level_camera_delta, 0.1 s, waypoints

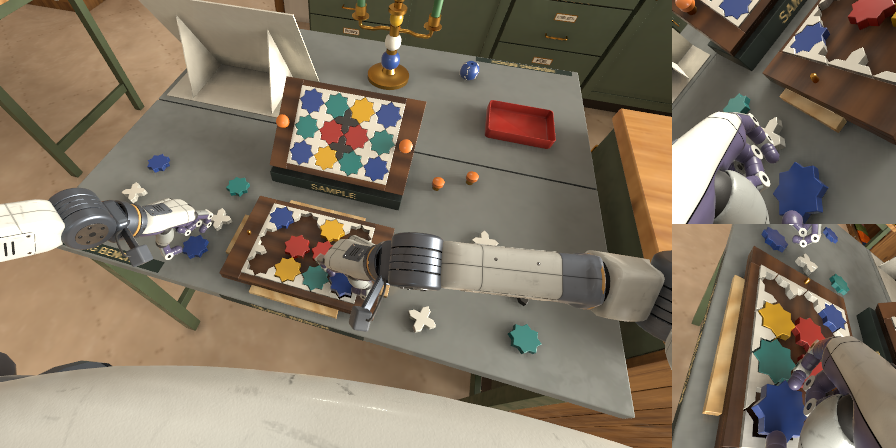R 15 595 248, 0 100 0, -80 0 60, 26, tips 16 19 107, 16 75 108, 6 45 62, -10 43 56, -22 42 51. L -304 607 345, 0 100 0, -63 0 -77, 29, tips 16 -16 107, 16 -77 107, 6 -43 74, -10 -40 66, -21 -39 60. Head 8 57. Camera 631, 0 84 54, 100 0 0

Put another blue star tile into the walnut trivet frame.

R500500500500500500485t501518494i503482492m500499501r500500500l501499501 L500504498500500500501t500500500i499499501m500500500r500500500l500500500 E499500
